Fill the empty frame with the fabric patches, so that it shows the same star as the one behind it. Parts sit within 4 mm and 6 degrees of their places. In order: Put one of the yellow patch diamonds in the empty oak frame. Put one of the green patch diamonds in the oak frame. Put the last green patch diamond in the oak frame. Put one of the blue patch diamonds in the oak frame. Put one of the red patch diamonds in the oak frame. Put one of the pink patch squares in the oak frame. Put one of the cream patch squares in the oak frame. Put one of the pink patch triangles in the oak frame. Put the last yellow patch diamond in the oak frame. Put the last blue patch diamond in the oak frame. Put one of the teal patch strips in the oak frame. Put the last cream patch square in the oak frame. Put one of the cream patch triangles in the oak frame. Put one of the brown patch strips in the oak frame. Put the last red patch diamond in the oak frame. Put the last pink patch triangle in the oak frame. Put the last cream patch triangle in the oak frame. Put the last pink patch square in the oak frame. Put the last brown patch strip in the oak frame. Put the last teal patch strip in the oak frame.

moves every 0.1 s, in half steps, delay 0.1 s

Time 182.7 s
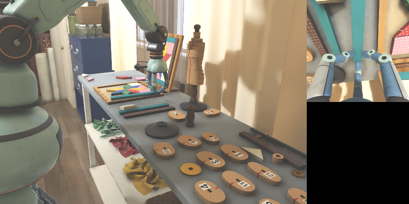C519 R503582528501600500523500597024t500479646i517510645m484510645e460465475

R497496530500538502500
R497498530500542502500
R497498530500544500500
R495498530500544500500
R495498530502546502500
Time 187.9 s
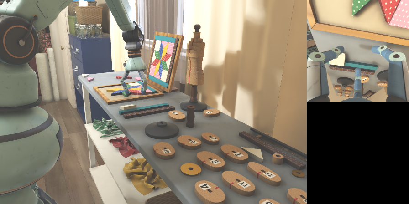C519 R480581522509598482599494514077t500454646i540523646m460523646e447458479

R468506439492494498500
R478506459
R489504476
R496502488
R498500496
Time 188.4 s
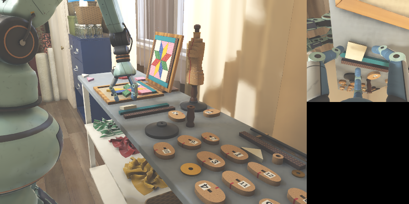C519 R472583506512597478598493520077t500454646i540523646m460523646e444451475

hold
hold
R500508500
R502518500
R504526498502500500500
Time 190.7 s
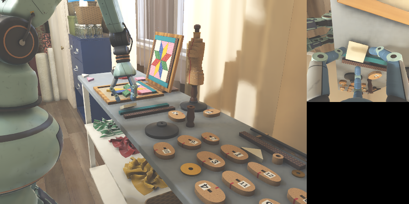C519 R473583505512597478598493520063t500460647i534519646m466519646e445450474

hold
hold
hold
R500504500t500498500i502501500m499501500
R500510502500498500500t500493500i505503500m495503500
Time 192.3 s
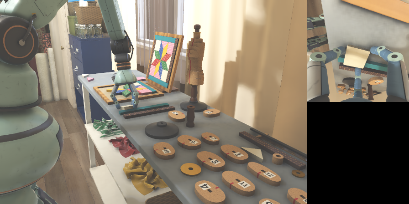C519 R473590504512597478598493521071t500456646i537522647m463522647e447455477

Rt500504500i497498500m503498500
Rt500502500i497498500m503498500
hold
R500494502i497498499
R498484504m502499499
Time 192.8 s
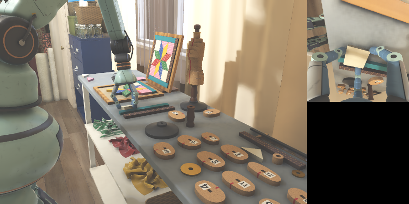C519 R473590504512597478598493521066t500459647i536521647m465520647e447455477

R496474506
R496470506
R496476504498500500500
R498484504
hold
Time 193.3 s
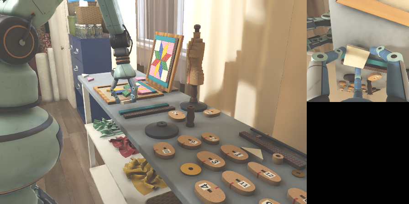C519 R473584505512597478598493521066t500459647i535520646m465520646e445452475

hold
R500500500
hold
R498500502
R494498510
R491496522502500500500
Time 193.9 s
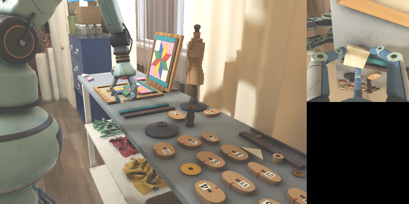C519 R473583505512597477598493521066t500459647i535520646m465520646e444451475

R484494543506500502500
R474492563512500506500
R467492579516498509500
R463496591520498511500
R463506591522500511500
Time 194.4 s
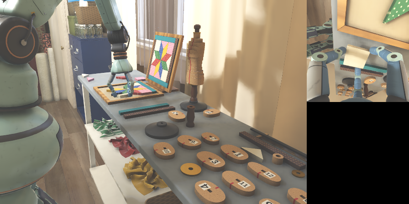C519 R467581519508599485598495521066t500459647i535520646m465520646e441452478

R467516581520500509500
R474520565514498507500
R480518549508500504500
R487514532504500502500
R493510518
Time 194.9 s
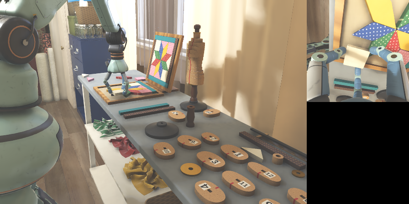C519 R458585540501600499598499521066t500459647i535520646m465520646e439459484

R496504508
hold
hold
hold
R500500502
R498500504500498500500
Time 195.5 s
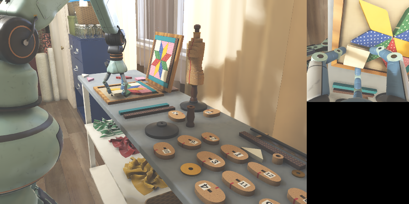C519 R457586543501600500598499521066t500459647i535520646m465520646e439460486

R498504502i499498500m502499500
R498508500
R500506500
R500502502
R502500502
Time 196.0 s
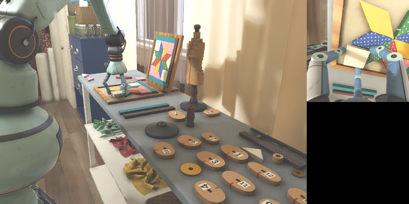C519 R457587543501600500598499522066t500459647i536520647m465520646e439461487

R500500502i498499500m501499500
Rt500501500i499500500m501500500
Rt500499500i501501500m499501500
Rt500496500i503501500m497502500
Rt500495500i505502500m495502500
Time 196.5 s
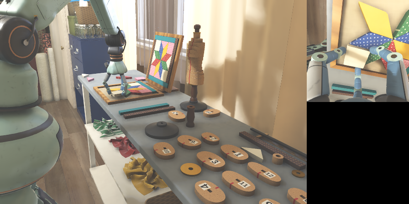C519 R457587544501600500598499522067t500459647i536521647m465521647e439462487

Ri503502500m496502500
hold
hold
hold
hold
R500492500502500496500
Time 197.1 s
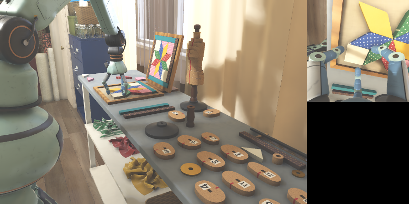C519 R457587544501600500598499522076t500454647i540523647m460523647e439461487

R500484500502500492500
R502482496503500484500
R502488492505500478500
R500498492503500484500
R500508496502500492500
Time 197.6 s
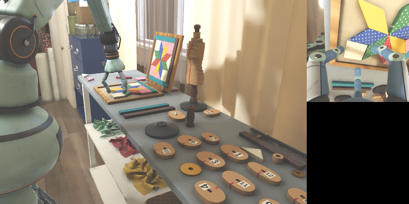C519 R458584543513599503597486522076t500454647i540523647m460523647e436457485

R500518498
R500522498500500498500
R502516500
R502508502
hold
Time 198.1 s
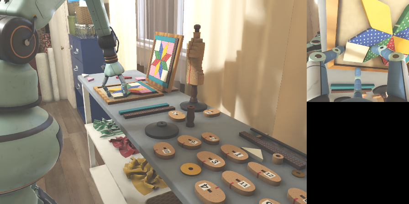C519 R458588542516599504596483522076t500454647i540523647m460523647e435459486

R504500502
R506500502
R506500500
R502498500
R498492500
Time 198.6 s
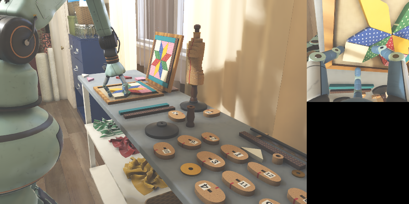C519 R459588543516599504596483522076t500454647i540523647m460523647e436459487

R498482500
R498476500
R498484500
hold
R500500500
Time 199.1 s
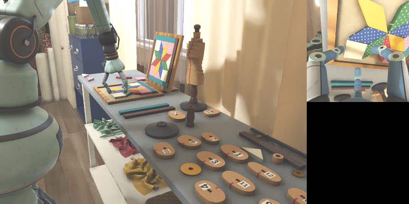C519 R458584543516599504596483522076t500454647i540523647m460523647e435457485

hold
R502498498t500506500i495497500m505497500
R506490494t500512500i489494500m510494500
R512476488t500512500m510494500
R521456475500498500500t500504500i497498500m503498500
R533438463500496502500t500503499i497498499m504498499
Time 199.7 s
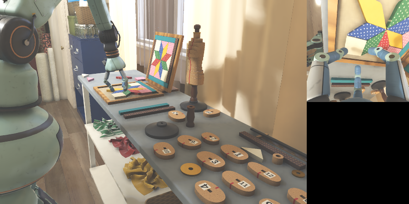C519 R460580540516599504596483522056t500465647i531518647m469518647e435455483

R548432446500494502500t500504500i496498500m504498500
R562436432498492502500t500503499i496498499m504498499
R569452421498488502500t500502500
R575470415498486504500t500501500i498499500m502499500
R577486413498484504500t500502500i498499500m502499500
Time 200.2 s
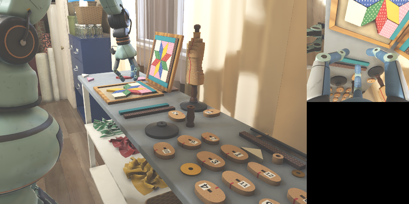C519 R476565523514599505594485530048t500468646i527516646m472516646e439442467

R577494415498484502500t500501500
R579498413498484502500t500502500i498499500m502499500
R579500413496484502500t500500501i501501501m499500501
R581500411496484502500m499501501
R581500411498484502500t500499500
